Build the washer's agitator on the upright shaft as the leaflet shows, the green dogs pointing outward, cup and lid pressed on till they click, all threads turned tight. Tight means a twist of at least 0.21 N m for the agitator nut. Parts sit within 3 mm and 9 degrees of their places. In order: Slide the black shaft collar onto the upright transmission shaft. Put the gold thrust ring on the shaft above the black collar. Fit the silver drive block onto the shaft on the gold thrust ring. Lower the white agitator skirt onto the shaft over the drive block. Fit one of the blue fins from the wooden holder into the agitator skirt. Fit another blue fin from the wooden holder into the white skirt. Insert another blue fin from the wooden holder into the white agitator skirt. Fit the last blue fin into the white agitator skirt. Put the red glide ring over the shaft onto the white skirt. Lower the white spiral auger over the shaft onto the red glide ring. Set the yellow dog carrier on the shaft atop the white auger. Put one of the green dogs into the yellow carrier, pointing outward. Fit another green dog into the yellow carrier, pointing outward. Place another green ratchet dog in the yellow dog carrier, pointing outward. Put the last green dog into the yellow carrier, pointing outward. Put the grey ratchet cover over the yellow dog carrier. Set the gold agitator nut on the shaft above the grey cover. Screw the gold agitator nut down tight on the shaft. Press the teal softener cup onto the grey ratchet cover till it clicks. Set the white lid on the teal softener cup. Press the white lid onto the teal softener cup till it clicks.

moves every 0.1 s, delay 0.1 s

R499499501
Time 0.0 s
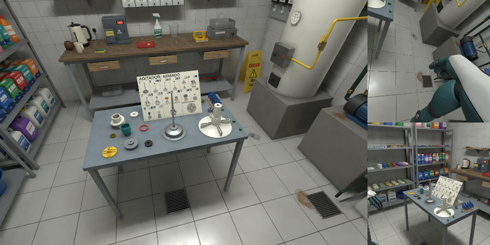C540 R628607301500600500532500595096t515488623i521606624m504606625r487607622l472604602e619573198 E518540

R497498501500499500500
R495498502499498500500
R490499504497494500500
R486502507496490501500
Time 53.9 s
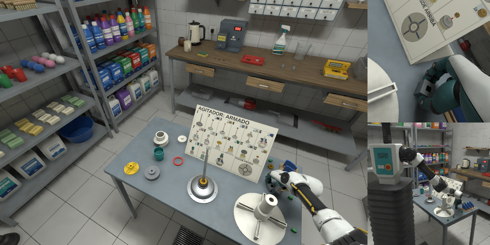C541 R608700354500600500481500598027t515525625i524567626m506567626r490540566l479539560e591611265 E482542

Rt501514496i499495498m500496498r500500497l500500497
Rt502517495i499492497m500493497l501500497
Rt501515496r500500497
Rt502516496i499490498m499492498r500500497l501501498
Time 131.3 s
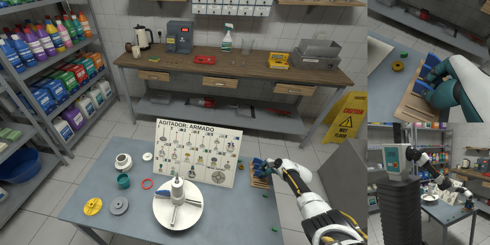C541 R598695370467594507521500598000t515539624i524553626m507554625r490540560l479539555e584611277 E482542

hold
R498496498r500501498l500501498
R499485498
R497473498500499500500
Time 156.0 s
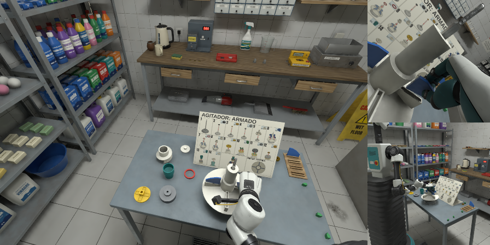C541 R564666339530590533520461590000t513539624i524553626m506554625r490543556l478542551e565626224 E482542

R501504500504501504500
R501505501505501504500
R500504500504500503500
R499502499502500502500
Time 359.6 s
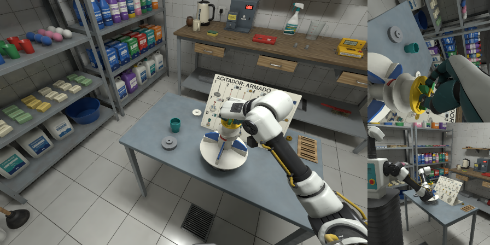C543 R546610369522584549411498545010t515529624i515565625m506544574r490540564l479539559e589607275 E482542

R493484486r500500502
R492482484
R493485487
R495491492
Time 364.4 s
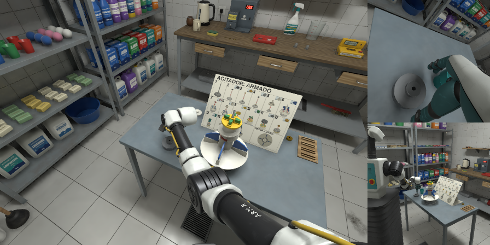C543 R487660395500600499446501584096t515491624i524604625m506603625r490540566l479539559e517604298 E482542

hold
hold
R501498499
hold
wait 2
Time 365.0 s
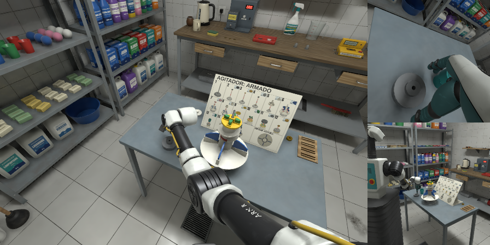C543 R488660395500600500446500584096t515491624i524604625m506603625r490540566l479539559e517605298 E482542

R496509497
R492520496
R490525496
R492521497
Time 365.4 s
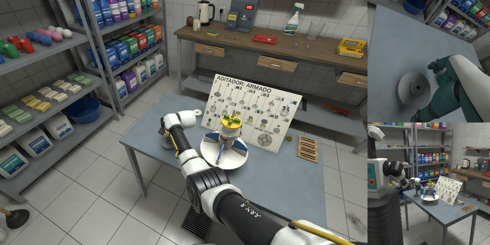C543 R486665395500600499446501584096t515491624i524604625m506603625r490540566l479539559e516604298 E482542

R495517497
R497514496
R498507498
hold
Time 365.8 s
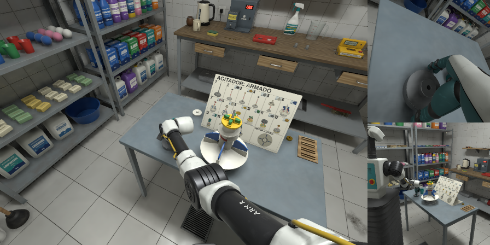C543 R485672394500600499446501584096t515491624i524604625m506603625r490540566l479539559e515602300 E482542

hold
R499498498
hold
Rt500514500i500488500m500488500
hold
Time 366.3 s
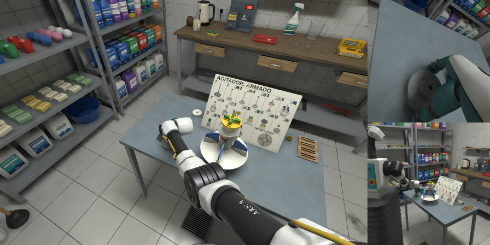C543 R484673394500600500446500584096t515491624i524604625m506603625r490540566l479539559e514602300 E482542

Rt499512500i500490500m500488500
Rt499500500i500501500m501500500
Rt500507501i500498501m500498500r500500499l500500499
Rt501515501i499495501m500495500r500500497l500500497
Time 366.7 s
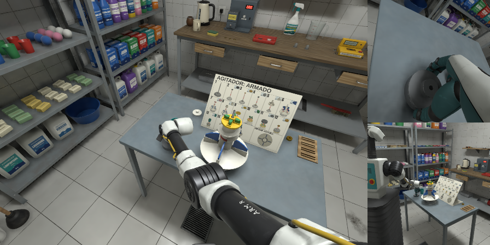C543 R484673394500600500446500584078t515500624i524593625m506593625r490540566l479539559e514602300 E482542

Rt501518501i499492501m499492500l501500497
Rm500491499r500500497
Rt501517500i500490500m500490499r500500497l501501497
hold
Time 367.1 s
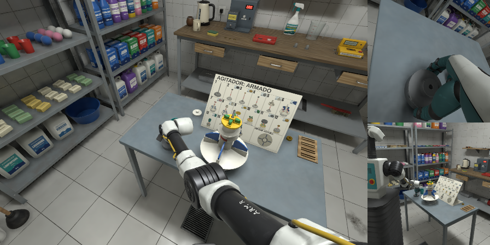C543 R484673394500600500446500584075t515503625i523594626m506594625r490540563l479539557e514602300 E482542

Rr500500497l500500498
Ri499492501r500501497l500500498
hold
R500496499
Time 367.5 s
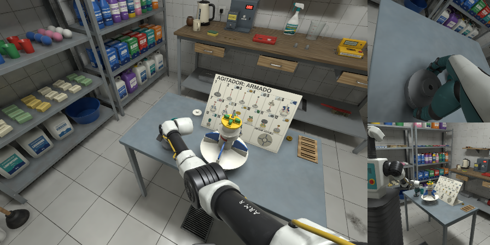C543 R484673394500600500446500584075t515503625i524593626m506593625r490541559l479540553e514602300 E482542

R500486499r500501498l500501499
R501474499
R509460501501497499500
R520452503501494499500r499501499l500501499
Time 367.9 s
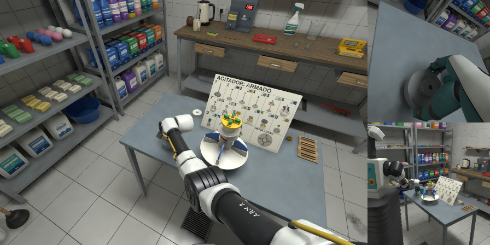C543 R484669394500600500446500584075t516503625i524593626m506593625r490542557l479540552e515603298 E482542

R534451508501491499500
R543455513501491500500
R549460518502491500500
R550464520503493500500
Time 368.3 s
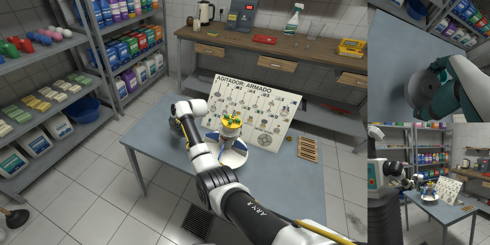C543 R498650398501600502438499578075t516503625i524593626m506593625r490542556l478541551e522605300 E482542

R551465519503494500500
R551465517503496500500
R552461512501498501500
R551460506500501501500
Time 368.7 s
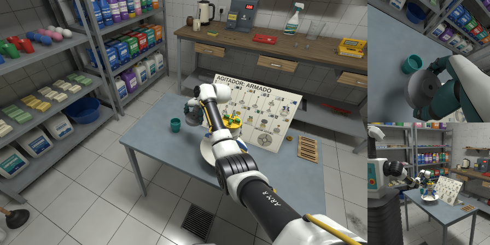C543 R517637405501600506432496573075t516503625i524593626m506593625r490542556l478541551e535600307 E482542

R550457499499503501500
R548455494498504501500
R545454490498504501500
R544452488498505501500
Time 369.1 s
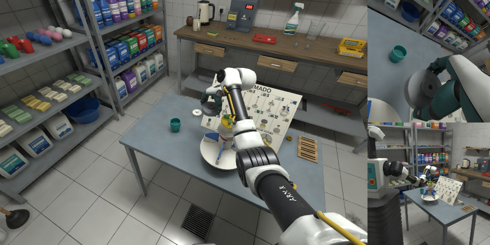C543 R536622405499600504435496576075t516503625i524593626m506593625r490542556l478541551e548596309 E482542

R542453482499506501500
R539453477499507501500
R536456468499507500500
R532458462498506500500
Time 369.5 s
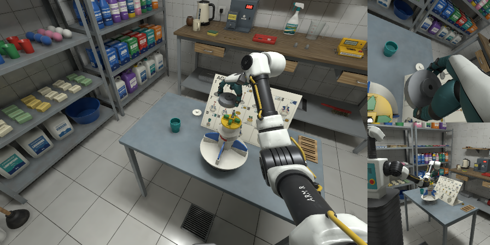C543 R551604398498600503441496581075t516503625i524593626m506593625r490542556l478541551e563593308 E482542

R525465457497505499500
R519471458497504498500
R510483471
R504492486
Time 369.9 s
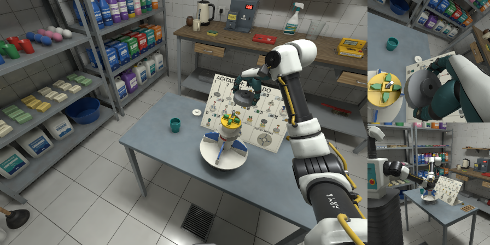C543 R561592383500600501446500584075t516503625i524593626m506593625r490542556l478541551e581591300 E482542

hold
R499499500499501500500
hold
R499498499
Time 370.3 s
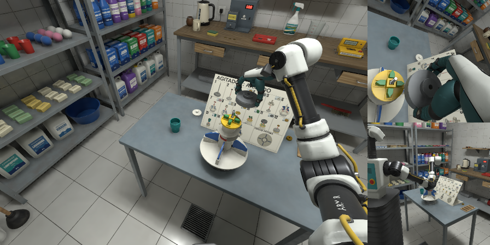C543 R561592381500600500447501585075t516503625i524593626m506593625r490542556l478541551e585590298 E482542

hold
R493498494
R481499486
R471501480500499501500
R468503479499499501500
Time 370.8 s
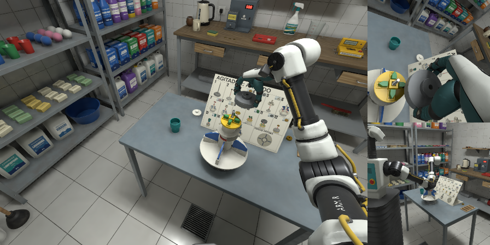C543 R559592379500600499447501585075t516503625i524593626m506593625r490542556l478541551e584591298 E482542

R475507483
R485514490
R493517495
R498516498
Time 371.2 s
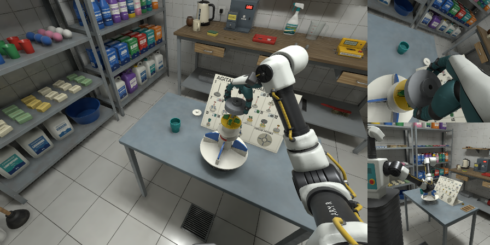C543 R550595374500600499447501585075t516503625i524593626m506593625r490542556l478541551e582597296 E482542

R499511498
R499507499
R499504499
hold
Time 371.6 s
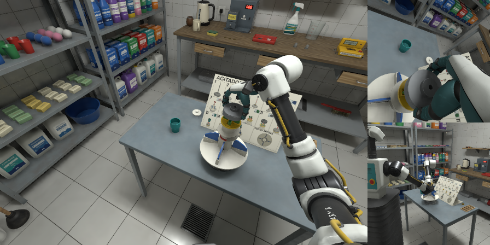C543 R549601373500600498447501585075t516503625i524593626m506593625r490542556l478541551e582599293 E482542

hold
hold
R499504499
R499509498
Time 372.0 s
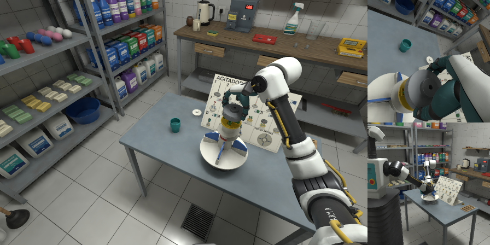C543 R549602373499600498447501584075t516503625i524593626m506593625r490542556l478541551e582599293 E482542

R499514498
R499513499
R499512499
R499510499
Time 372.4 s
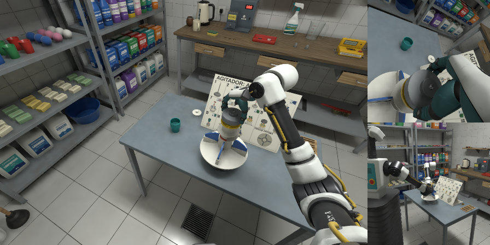C543 R549607373499600498446501584075t516503625i524593626m506593625r490542556l478541551e582601290 E482542

hold
R499501499
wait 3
Rt500513500i500494500m500493500
Rt500504500i500498500m500498500
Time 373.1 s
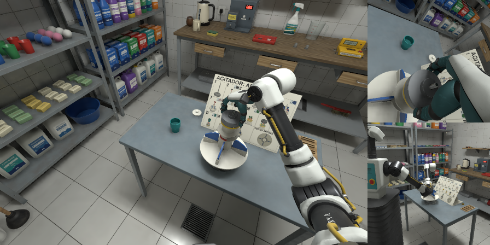C543 R549609373499600499446501584075t515502625i524593625m506593625r490542556l478541551e582602289 E482542

Rt500499500i500501500m500501500
Rt500497500i500503500m500503500
Rt500496500i500505500m500505500
Rt500493500i500506500m500507500r500500503l500500503
Rt500495500i500503500m500505500r500499504l500499503
Rt500497500i500501500m500502500r500500505l501498506
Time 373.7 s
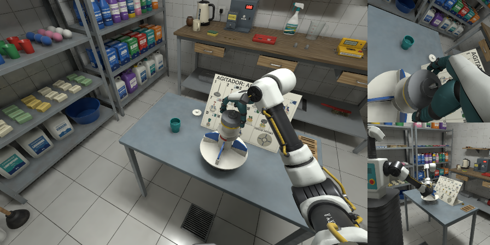C543 R549609373500600498447501584090t515495625i524600625m506600625r490542558l478541553e582602289 E482542

Rr500500504
Rr500500503l500500503
Rr500500502l500500502
Rr500500502
R499496499
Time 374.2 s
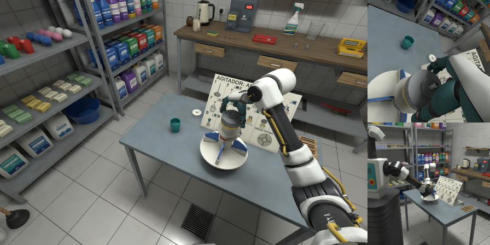C543 R549609373499600498446501584092t515493625i524600625m506601625r490542563l478540558e582603289 E482542

R499487499l501500501
R500477499r500499501
R500470499
R500470499
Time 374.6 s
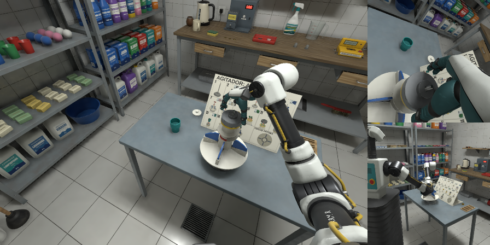C543 R549604373500600499447501584092t515493625i524600625m506601625r490541565l479539559e582601291 E482542

R499479499r500499501
hold
R499497499
hold
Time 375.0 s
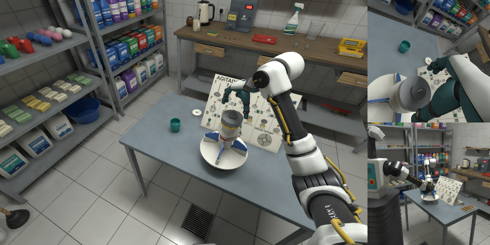C543 R549598373499600498446501584092t515493625i524600625m506601625r490540566l479539559e582598294 E482542

hold
hold
hold
R498499499
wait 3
R510497501506509497500t500505500i500494500m500494500
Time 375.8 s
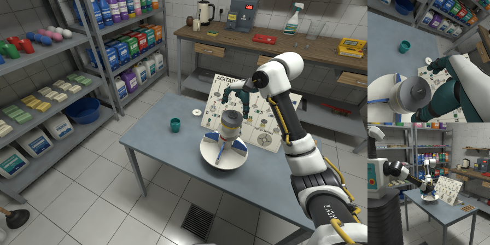C543 R549598374499600498447501584092t515493625i524600625m506601625r490540566l479539559e581598294 E482542

R521497503512518494500t500511500i500488500m500488500
R534502499516525491500i500489500m500488500
R542508492516527488500t500509499i500496500m500495500
R547518483512526485500t500502499i500496500m500496500
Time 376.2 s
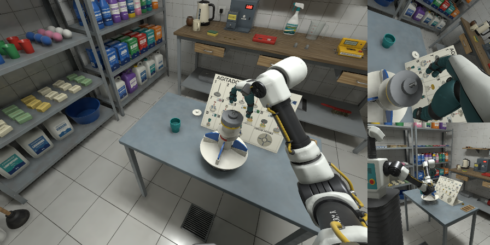C543 R554598375505600507459495591075t515501625i524591626m506592625r490540566l479539559e586600288 E482542

R548526479507524484500t500503500m500497500
R544531480502520487500t500508500i500495500m500494500r500500499l500500499
R537530483499516490500t500501500i500501500m500499500r501500500l500499500
R523519490498510494500t500499500i500501500r501500500
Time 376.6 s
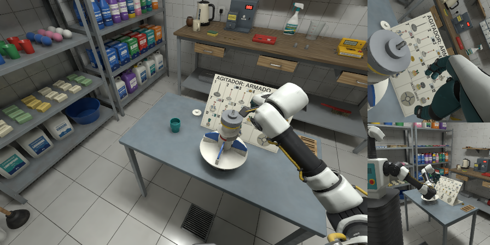C543 R575607369529594515492486599061t515509624i524585626m506585625r490540566l479539559e597600274 E482542

R509507496i500501500r500500501l500500501
hold
hold
R498499499
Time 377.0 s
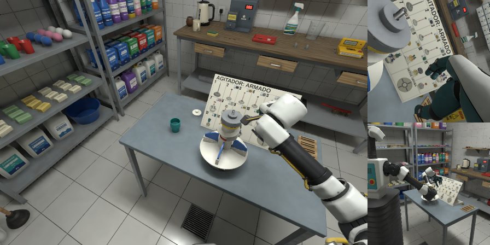C543 R581613366535593511500488599063t515508624i524586626m506586625r490540566l478539560e599599270 E482542

hold
B502499498
B509496492
B520492483
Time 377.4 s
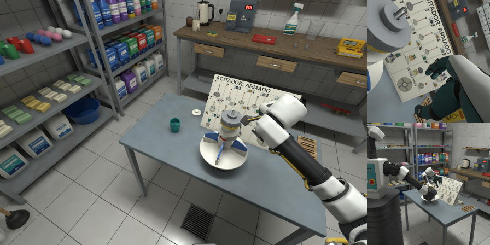C543 R581613366535593511500488599063t515508624i524586626m506586625r490540566l478539560e600599270 E482542

B530488473
B538485466
B544482461
B547480459
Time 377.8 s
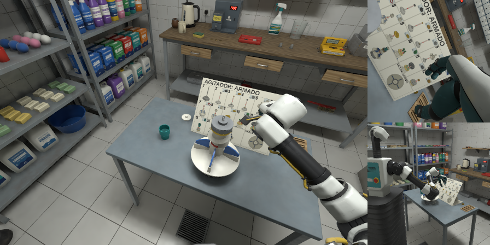C543 R581613366535593511500489599063t515508624i524586626m506586625r490540566l478539560e599600270 E482542

B548479457
B545481459
B541483462
B535486469
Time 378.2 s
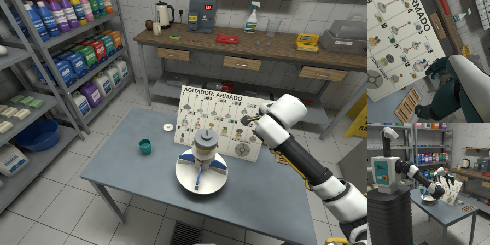C544 R581613365535593510500489599063t515508624i524586626m506586625r490540566l478539560e599599268 E482542

B526489476
B516493485
hold
hold
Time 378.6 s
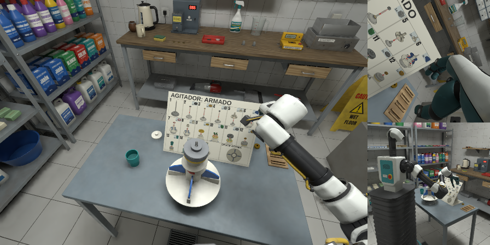C544 R581613365535593510500489599063t515508624i524586626m506586625r490540566l478539560e600598268 E482542

hold
R499498500
hold
hold
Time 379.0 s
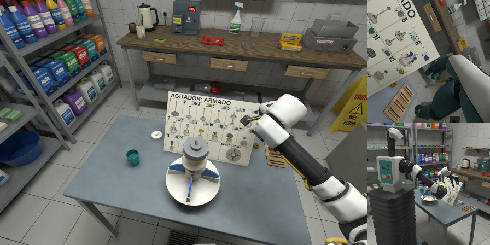C543 R581612366535593511500488599063t515508624i524586626m506586625r490540566l478539560e600599271 E482542

hold
hold
hold
R510508500496505502500t500505500i500493500m500495500
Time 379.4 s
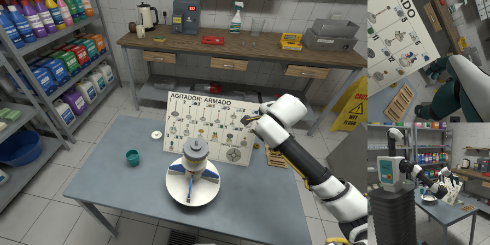C543 R581613366535593511500489599063t515508624i524586626m506586625r490540566l478539560e600599270 E482542

R522520503492509504500i500491500
R533532507490512506500t500505500i500496500m500495500
R535537511490511508500t500504500i500496500m500495500
R532541516491507511500t500504500
